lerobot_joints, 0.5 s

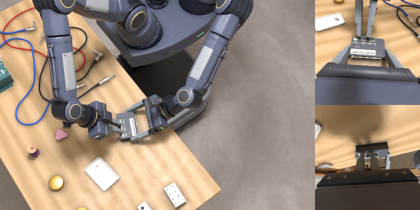R joints 81 24 34 99 9 60 -120, 345 -438 45, 28 54 -79, -89 46 1, 14. L joints -39 81 14 60 37 41 81, 354 -387 22, -35 -74 -57, -90 43 0, 95. Torso joints 437. Camera 830 -679 1280, -34 29 -89, 59 80 3
{"right_j1.pos": 81.4, "right_j2.pos": 24.3, "right_j3.pos": 33.7, "right_j4.pos": 99.4, "right_j5.pos": 9.5, "right_j6.pos": 60.5, "right_j7.pos": -120.3, "right_grip.pos": 13, "left_j1.pos": -38.8, "left_j2.pos": 80.6, "left_j3.pos": 14.1, "left_j4.pos": 60.2, "left_j5.pos": 37.0, "left_j6.pos": 41.5, "left_j7.pos": 80.9, "left_grip.pos": 86, "t1.pos": 436.7}

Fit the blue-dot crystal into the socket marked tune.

{"right_j1.pos": 84.2, "right_j2.pos": 18.8, "right_j3.pos": 33.9, "right_j4.pos": 93.3, "right_j5.pos": 11.6, "right_j6.pos": 72.1, "right_j7.pos": -120.8, "right_grip.pos": 12, "left_j1.pos": -38.8, "left_j2.pos": 80.6, "left_j3.pos": 14.1, "left_j4.pos": 60.2, "left_j5.pos": 37.0, "left_j6.pos": 41.4, "left_j7.pos": 81.0, "left_grip.pos": 77, "t1.pos": 436.6}
